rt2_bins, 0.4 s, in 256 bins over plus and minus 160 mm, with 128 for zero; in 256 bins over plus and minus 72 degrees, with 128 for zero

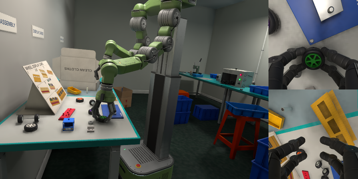R 434 -67 939, 26 0 -97, -84 50 -23, 29, tips 19 -24 145, 18 22 145, -18 22 145, -18 -22 145. L 554 354 817, 8 2 -100, -75 66 -4, 29, tips 19 22 145, 18 -22 145, -18 -22 145, -18 22 145. Base. Camera 828 1107 1159, -49 -84 -22, -87 49 9

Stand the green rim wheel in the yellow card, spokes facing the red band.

0 135 154 137 139 131 109 174 128 127 128 128 129 128 128 129 128 128 127 128 127 123 157 125 128 129 226 128 137 134 128 118 137 128 118 137 128 138 138 128 128 128
